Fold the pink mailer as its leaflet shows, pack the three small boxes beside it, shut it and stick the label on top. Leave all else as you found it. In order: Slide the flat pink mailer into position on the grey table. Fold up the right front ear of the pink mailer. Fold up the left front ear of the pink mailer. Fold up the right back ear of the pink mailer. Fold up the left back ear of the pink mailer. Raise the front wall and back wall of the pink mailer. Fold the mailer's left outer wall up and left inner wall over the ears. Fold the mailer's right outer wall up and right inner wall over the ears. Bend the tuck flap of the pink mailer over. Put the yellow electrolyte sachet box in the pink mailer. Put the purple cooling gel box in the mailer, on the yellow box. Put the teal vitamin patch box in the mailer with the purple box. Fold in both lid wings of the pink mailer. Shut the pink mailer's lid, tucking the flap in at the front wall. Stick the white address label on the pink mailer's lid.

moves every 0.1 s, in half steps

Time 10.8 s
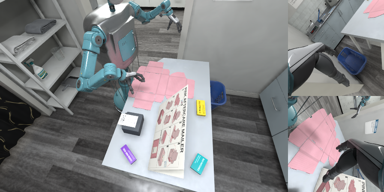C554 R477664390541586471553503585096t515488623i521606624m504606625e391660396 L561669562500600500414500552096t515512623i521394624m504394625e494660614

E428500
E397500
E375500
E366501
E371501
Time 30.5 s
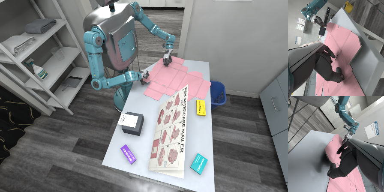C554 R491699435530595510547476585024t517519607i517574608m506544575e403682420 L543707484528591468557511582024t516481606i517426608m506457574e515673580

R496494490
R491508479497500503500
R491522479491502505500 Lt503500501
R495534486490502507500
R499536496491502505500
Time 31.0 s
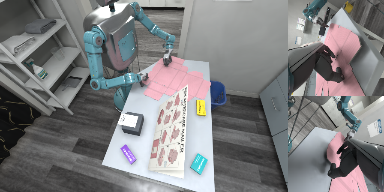C554 R489703431528596506548481586024t516520607i517574608m506544575e401682419 L543707484528590468557511582024t516480606i517426608m506457574e515673580

R503532503496502504500e500506514
R508522514496502504500e508508517
R516510526494500503500
R522496532493502504500
R521482530489504505500t501500500
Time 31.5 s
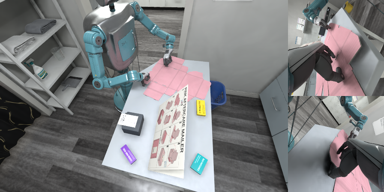C554 R492706437524597500550488585024t516520607i517574608m506544575e404683422 L543707484528591468557511582024t516480606i517426608m506457574e515673580

R519472529487502507500
R516466526490502507500
R516468526497502503500
R519472529506504497500t500500499
R521476530511504492500
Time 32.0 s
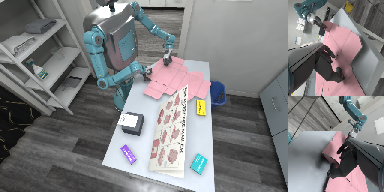C554 R496699443522598495553492585024t517519607i517574608m506544575e413684422 L543707484529591468557511582024t516480606i517426608m506457574e515673580

R522480532519506488500 Lt503501502
R522488532522508485500e495516538
R522496532522510485500
R523506533523510481500 Lt504500501
R523516530526510478500t500501500
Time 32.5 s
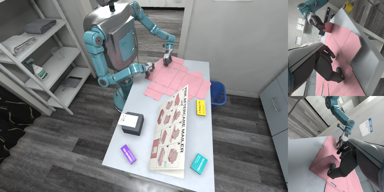C554 R503696453537592513556466576025t517519606i517574608m506544575e411687432 L543707484529590468557511582024t517481607i517426608m506457574e515673580

R518522524520508481500t500501500
R511524517512504489500t500501500
R507524513 Lt504500501
R505520509501500499500
R501504501499498501500 L499500501
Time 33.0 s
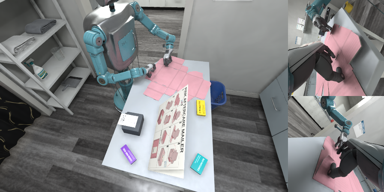C554 R506702457544587520555456571023t517520606i517574608m506544575e407689438 L543707484529591468557511582024t517480607i517426608m506457574e515673580

R496482493496496504500 L497484503
R488460481490492507500 L499460501
R479444473484488512500e531486451 L500438500t499500500
R470442457481484515500e535478438 L500430500t497500499
R460450438477482519500e527470424 L500428500t496500499
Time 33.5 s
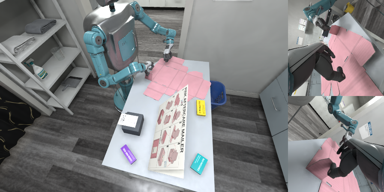C554 R500690449534593512551471581023t517520606i517574608m506544575e412686428 L543693484528591468557511582024t519481607i517426608m506457574e518670581

R464466446481486515500 L499444499
R481484471490494507500 L499474499
R494498494497498503500
L501500501
hold
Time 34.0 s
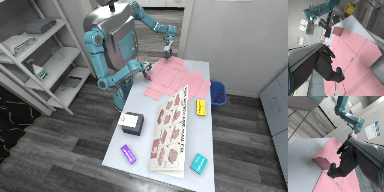C554 R496687443528596507548480585023t517520606i517574608m506544575e414682420 L543688484528591468557511582024t517481607i517426608m506457574e521668580

hold
R528504465487502490500 L493508515501500504500
R554508435475506483500 L482518531505500509500
R554522432475506483500 L479524536508502511500e484502527
R541540450480504485500 L479524536508502511500
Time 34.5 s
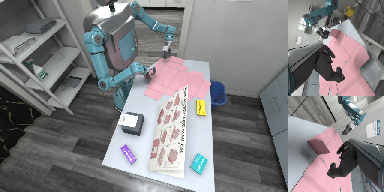C554 R506690431538592492549487586023t517520606i517574608m506544575e417681417 L539692490522593472556512582024t517481607i517426608m506457574e519668584

R522564474489502491500 L478522538508500511500
R506580492e475516526 L479522539508500511500
R500574500499500499500e478516526 L481522538507502513500
R500554500 L482524534505502511500
R500530500 L487540521504500507500
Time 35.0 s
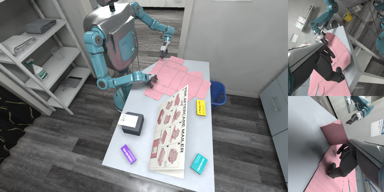C554 R508707429540591489549489587023t517520606i517574608m506544575e412683421 L533698500512597477556512582024t517481607i517426608m506457574e515666592

R499514501 L491552508503500503500
Rt500499501 L496546501
L500532500
L500522497
L497514494
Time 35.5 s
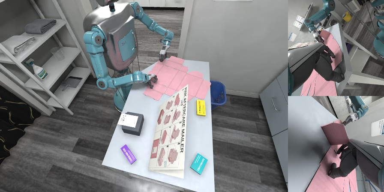C554 R508707429540591488549489586023t516520606i517574608m506544575e412683421 L533707501511597478556512582024t517481607i517426608m506457574e512669592

L493508490
Rt501498502 L492504489
L493498490
L495492491
L494482494496500504500
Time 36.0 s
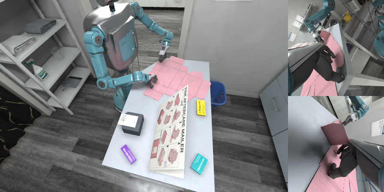C554 R508707429540591488549490586024t516519606i517574608m506544575e412683421 L531707499511597478556512582025t517482607i517426608m506457574e512669591

Rt502499502 L494474494491502505500
L497472494491502505500
L496474493491502505500t500498500
L495474491490502507500t500498499
L495474491489504508500
